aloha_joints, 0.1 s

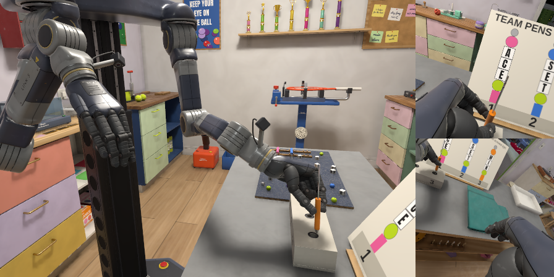R joints 83 29 -75 140 29 -104 18, 355 -240 250, 0 0 -100, 100 0 0, 96, tips 15 -12 123, 21 106 124, 4 106 125, -13 107 122, -28 104 102. L joints -24 26 -4 64 -48 -47 121, 662 35 117, 67 -40 -63, -54 -84 -5, 1, tips 15 -34 124, 16 -55 125, 6 -45 63, -10 -43 56, -22 -42 51. Torso joints 667. Base. Camera 823 -485 412, -64 72 -28, 75 66 -2
[-0.414, 0.460, -0.061, 1.118, -0.832, -0.824, 2.116, 0.01, 0.015, -0.034, 0.124, 0.016, -0.055, 0.125, 0.006, -0.045, 0.063, -0.010, -0.043, 0.056, -0.022, -0.042, 0.051, 1.443, 0.507, -1.304, 2.443, 0.502, -1.820, 0.317, 1.00, 0.015, -0.012, 0.123, 0.021, 0.106, 0.124, 0.004, 0.106, 0.125, -0.013, 0.107, 0.122, -0.028, 0.104, 0.102, 0.667, 0.000, 0.000, 0.000]

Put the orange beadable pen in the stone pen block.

[-0.413, 0.454, -0.067, 1.044, -0.916, -0.764, 2.227, 0.00, 0.016, -0.042, 0.121, 0.018, -0.046, 0.122, 0.006, -0.045, 0.063, -0.010, -0.043, 0.056, -0.022, -0.042, 0.051, 1.441, 0.507, -1.304, 2.441, 0.501, -1.820, 0.318, 1.00, 0.015, -0.012, 0.123, 0.021, 0.106, 0.124, 0.004, 0.106, 0.125, -0.013, 0.107, 0.122, -0.028, 0.104, 0.102, 0.667, 0.000, 0.000, 0.000]
